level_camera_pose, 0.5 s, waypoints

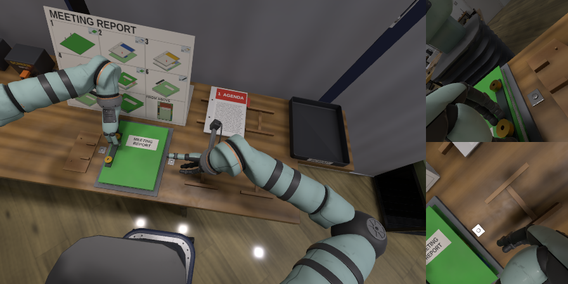R -34 562 191, -93 34 12, 34 94 -4, 81, tips 13 -10 103, 18 89 104, 3 90 105. L -238 633 298, 0 100 0, -13 0 99, 27, tips 13 -20 104, 17 -59 105, 3 -59 105. Base. Camera 679, 11 90 42, 99 -12 0
R491640298407534512534594496081t500500500i500500500m500500500 L441658324500600500487500599027t500500500i500500500m500500500 B500500500

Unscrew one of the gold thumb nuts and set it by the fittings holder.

R492640298407533512533594496081 L441658324500600500580500560027t500501500i501500500
